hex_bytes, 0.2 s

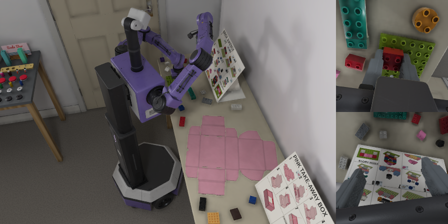R 153 1164 1531, 0 100 0, -51 0 86, 94. L -2 1445 1552, 0 100 0, -98 0 -18, 30. Base. Camera 1479, -4 74 67, 100 5 0

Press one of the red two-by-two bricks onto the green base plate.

80080080080080080000080E842815800800800FFF800800800
